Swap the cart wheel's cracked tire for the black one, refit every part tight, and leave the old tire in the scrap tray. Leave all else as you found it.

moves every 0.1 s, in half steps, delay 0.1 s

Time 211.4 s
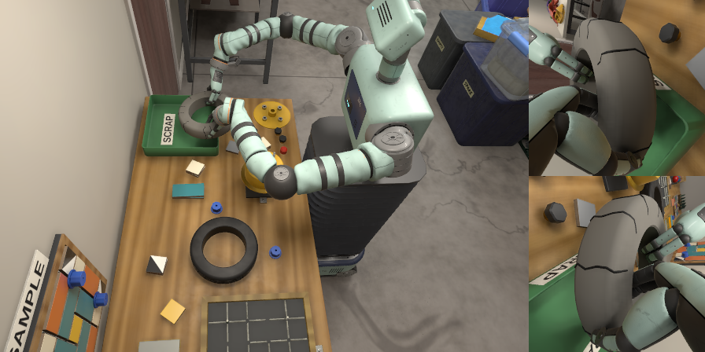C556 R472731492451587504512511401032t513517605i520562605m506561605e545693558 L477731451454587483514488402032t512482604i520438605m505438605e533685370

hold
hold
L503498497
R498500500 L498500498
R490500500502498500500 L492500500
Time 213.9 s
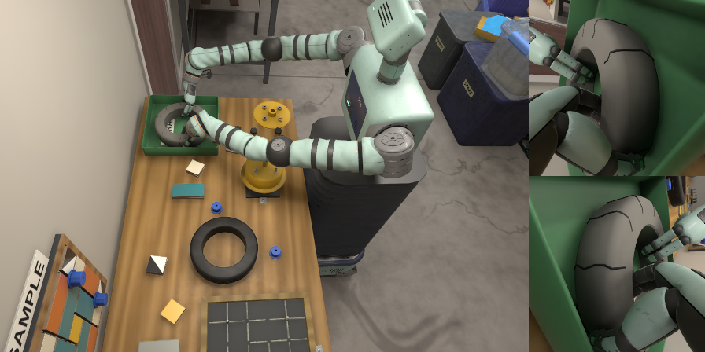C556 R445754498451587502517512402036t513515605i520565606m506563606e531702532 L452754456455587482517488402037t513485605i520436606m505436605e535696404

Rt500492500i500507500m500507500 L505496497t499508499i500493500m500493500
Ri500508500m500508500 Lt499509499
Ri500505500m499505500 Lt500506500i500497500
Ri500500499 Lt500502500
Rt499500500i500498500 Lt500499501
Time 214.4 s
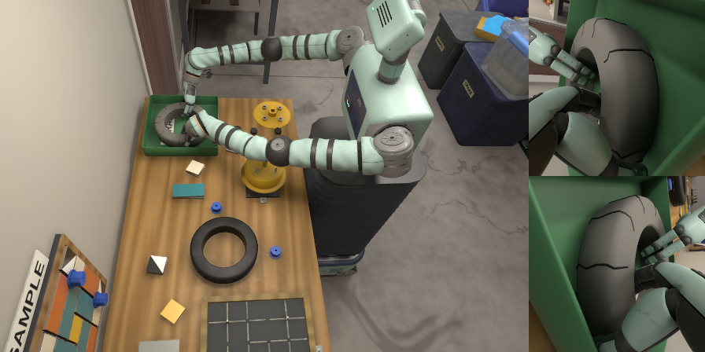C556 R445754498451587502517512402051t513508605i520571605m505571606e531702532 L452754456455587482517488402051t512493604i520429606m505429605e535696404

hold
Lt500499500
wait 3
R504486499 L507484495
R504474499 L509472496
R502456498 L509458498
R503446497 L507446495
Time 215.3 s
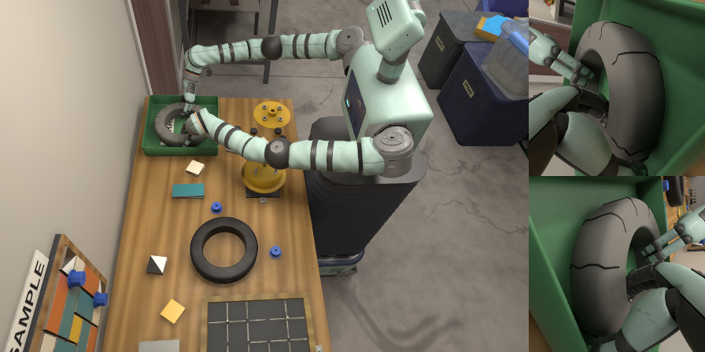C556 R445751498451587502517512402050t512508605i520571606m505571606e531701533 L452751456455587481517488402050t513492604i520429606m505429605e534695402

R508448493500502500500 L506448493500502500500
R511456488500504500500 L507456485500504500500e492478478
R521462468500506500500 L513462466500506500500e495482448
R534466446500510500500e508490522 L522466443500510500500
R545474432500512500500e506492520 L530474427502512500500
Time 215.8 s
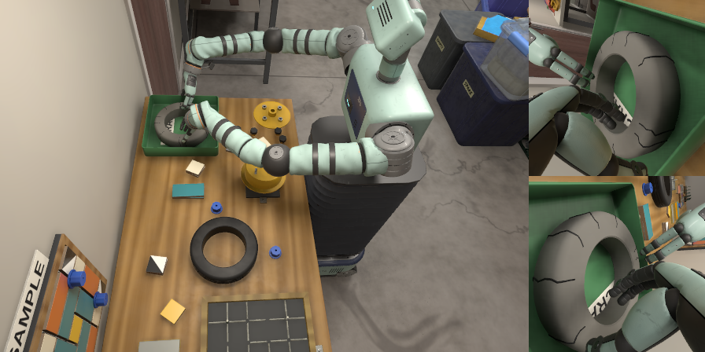C556 R448739493451587504513512402050t512508605i520571606m505571606e532697538 L454739451454587483513488402050t513492604i520429606m505429605e531689391

R549478423500512500500 L532478419502512498500
R550482419500512500500 L532482417500512498500
R550486419498512500500 L532488419500514500500
R552490421498512500500 L532492419500514500500
R550494421500512500500 L532496417500514498500
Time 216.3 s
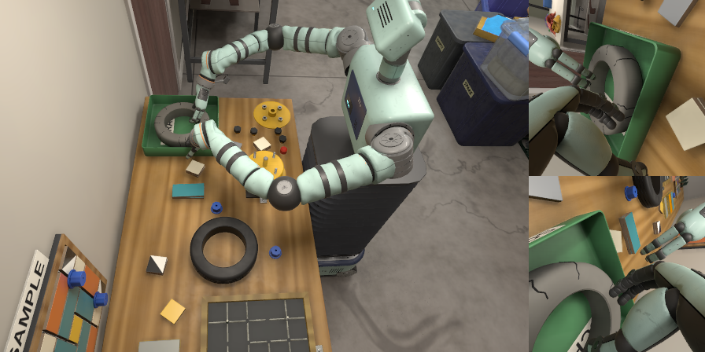C556 R461735472452587510501512401050t512508605i520571606m505571606e533695541 L462734430451587489501488401050t512492604i520429606m505429605e535690365

R550498419500512500500 L532498419500514498500
R550502421498512500500 L531502421500512500500
R546508428498512500500 L528510428500510500500
R540512439500510500500 L523514440500510500500
R525514460500508500500 L515516460498508500500
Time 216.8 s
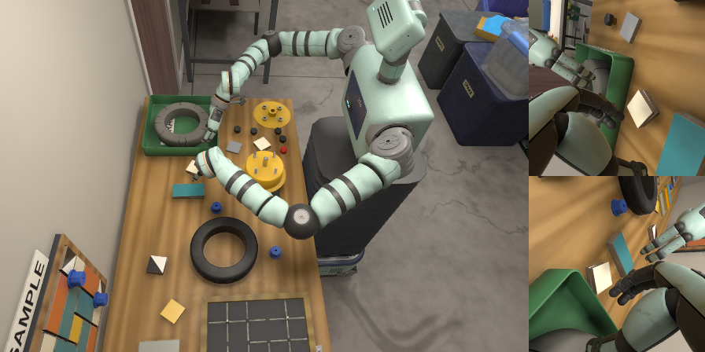C556 R474736451453587516489512401050t512508605i520571606m505571606e529697533 L470736409451587495489488401050t512492604i520429606m505429605e545692347

R514514483 L506516481
R507508495 L503508497500502498500
R504502501
hold
hold
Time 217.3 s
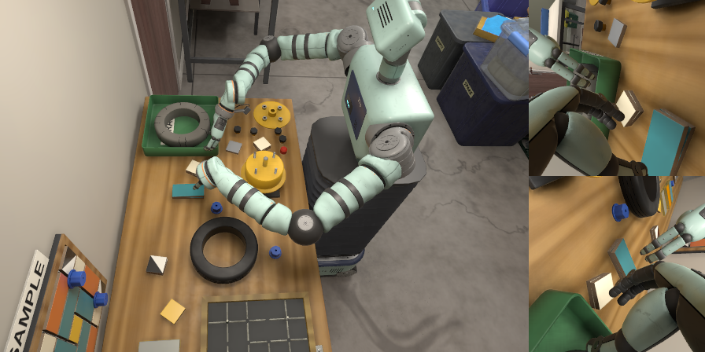C556 R477739447454587517487512402050t512508605i520571606m505571606e529699529 L471739405451587497486488402050t512492604i520429606m505429605e548694344

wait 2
R500498502 L503498503
R499498504
hold
L502496502
hold
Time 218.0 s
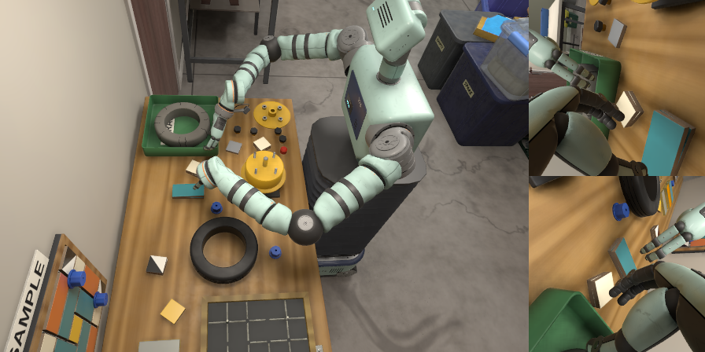C556 R476739447454587517487512402050t512508605i520571606m505571606e529700529 L471739405451587497486488402050t512492604i520429606m505429605e548694344

hold
R502494502 L502494500
R503482503e503486497 L504482501e501492506
R504468501e505468495 L504466501500500502500e504482511
R504456501e508454493 L504454501e505474515
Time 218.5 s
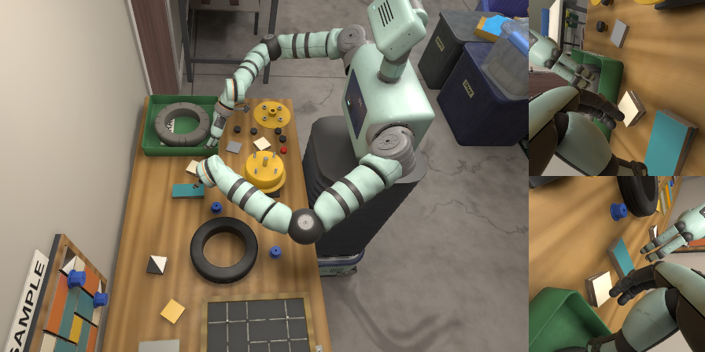C556 R476737447453587517487512402050t512508605i520571606m505571606e529698529 L471736405451587497486489402050t512492604i520429606m505429605e548693344

R504448501e506450493 L506450501e505468515
R504446501e506450493 L504448501e503466515
R502454500e506454493 L500454500e502468517
R500462500e508458493 L500460502e502468517
R502460502e508456493 L502460500e503466515
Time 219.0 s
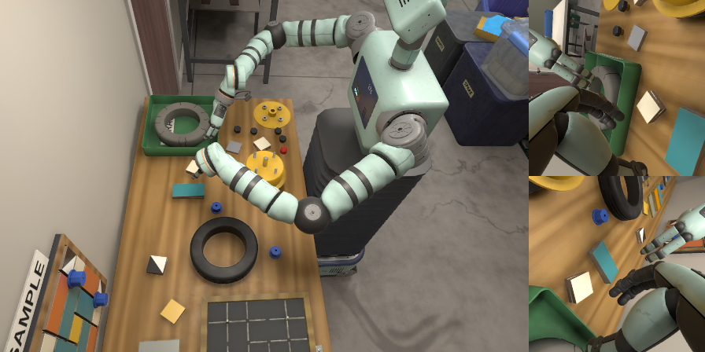C556 R477723447453587517487512402050t512508605i520571606m505571606e531685528 L471723405451587497486488402050t512492604i520429606m505429605e550684347

R502454502e507454495 L504454501e503464513
R502458500e506456493 L504456501e501464515
R504458501e506458493 L502458500e501464515
R504458501e505458495 L502458500e501464515
R502460500e503458495 L502460502e501466515
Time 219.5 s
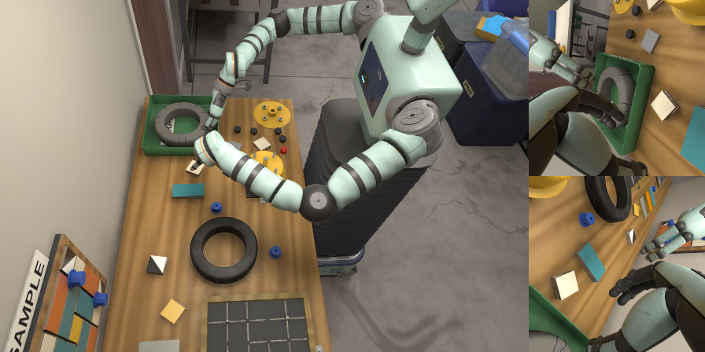C556 R477712447453587517487512402050t512508605i520571606m505571606e533672527 L471712405451587497486488402050t512492604i520429606m505429605e551674350

R502464500e503462495 L502464502e501470515
R502474500e506470493 L502476500e503478515
Le501492513
R502496500500502500500 L504496501
hold
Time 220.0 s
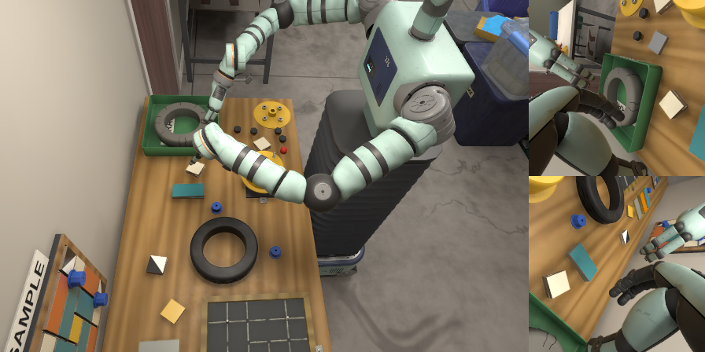C556 R476706447454587517487512402050t512508605i520571606m505571606e534663526 L471706405451587497486488402050t512492604i520429606m505429605e552667353

R502496500
hold
hold
B499507500
B497519499
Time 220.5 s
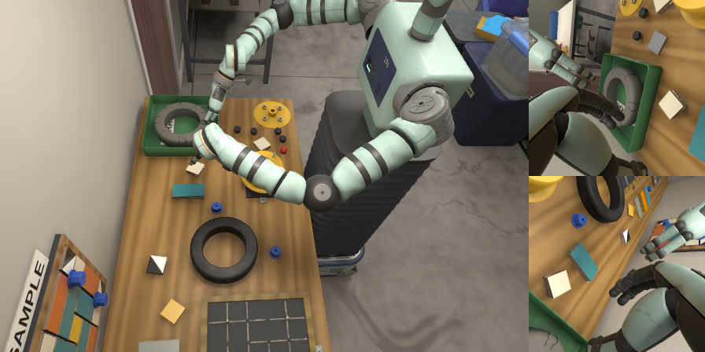C556 R476706447454587517486512402050t512508605i520571606m505571606e534663526 L471706405451587496486488402050t512492604i520429606m505429605e552668353

B496533498
B494545498
L504498480502500498500 B493553498
B492556498
B492556497
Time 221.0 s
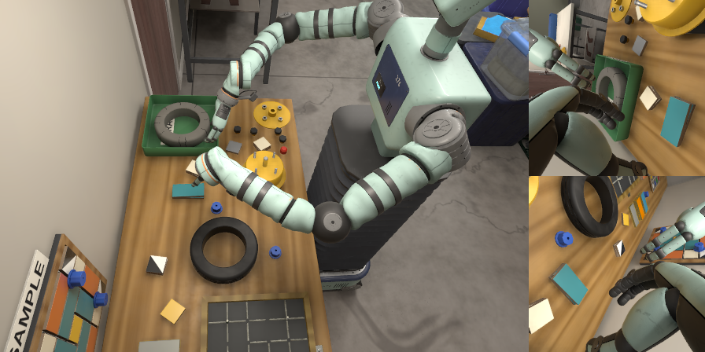C556 R481706425454587518485512402050t512508605i520571606m505571606e538663506 L476706383451587497485489402050t512492604i520429606m505429605e556667333

B493550497
B495541498
B496529499
B498515500
hold
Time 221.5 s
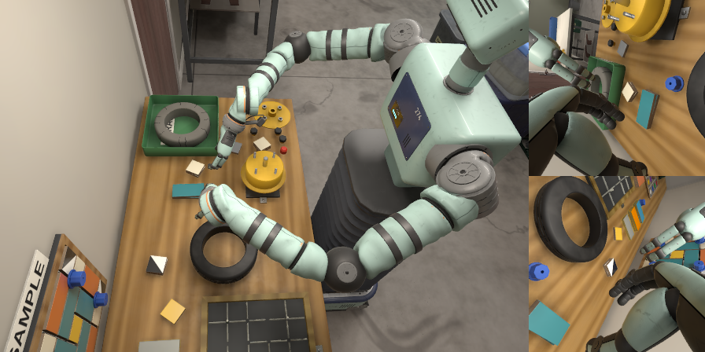C556 R486706403454587518485513402050t512508605i520571606m505571606e545663484 L480706361451587498485489402050t512492604i520429606m505429605e559667310

hold
hold
hold
hold
hold
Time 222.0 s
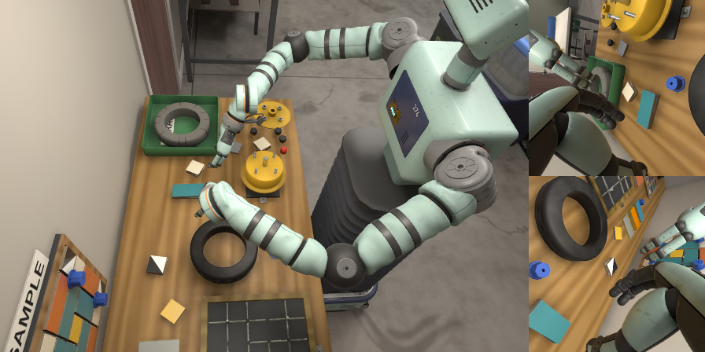C556 R486706405454587518485512402050t512508605i520571606m505571606e545663482 L480706363451587497485488402050t512492604i520429606m505429605e560667309

hold
R502496502
hold
hold
R507502497 L505500497
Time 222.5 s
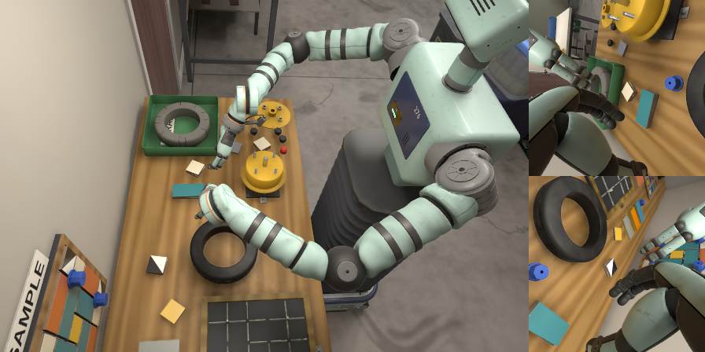C556 R486706404454587518485512402050t512508605i520571606m505571606e545663482 L480706362451587497485488402050t512492604i520429606m505429605e560667309

R511508488 L506506489500502500500
R518518473500502500500 L511520476500506500500
R525532460500506500500 L517534461500506500500
R531544449500508500500 L521544451500508500500
R535552442500508500500 L522550445500508502500
